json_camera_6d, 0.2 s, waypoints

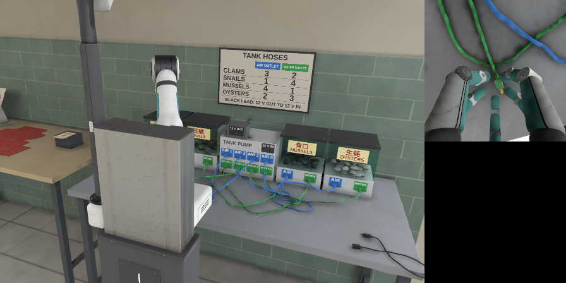R -233 168 1642, -2 94 34, -22 32 -92, 39, tips 0 -28 145, 25 -8 145, 16 22 145, -16 22 145, -26 -9 145. Base. Camera 751, 2 -94 -34
{"arm": {"position": [-0.233, 0.168, 1.642], "rotation": [0.976, 0.090, -0.200, -0.219, 0.325, -0.920], "gripper": 0.039, "thumb": [0.000, -0.028, 0.145], "index": [0.025, -0.008, 0.145], "middle": [0.016, 0.022, 0.145], "ring": [-0.016, 0.022, 0.145], "little": [-0.026, -0.009, 0.145]}, "base": [0.000, 0.000, 0.000]}

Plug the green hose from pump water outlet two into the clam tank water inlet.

{"arm": {"position": [-0.236, 0.184, 1.643], "rotation": [0.976, 0.095, -0.194, -0.215, 0.329, -0.919], "gripper": 0.020, "thumb": [0.000, -0.023, 0.144], "index": [0.018, -0.006, 0.142], "middle": [0.012, 0.016, 0.142], "ring": [-0.012, 0.016, 0.142], "little": [-0.020, -0.007, 0.142]}, "base": [0.000, 0.000, 0.000]}
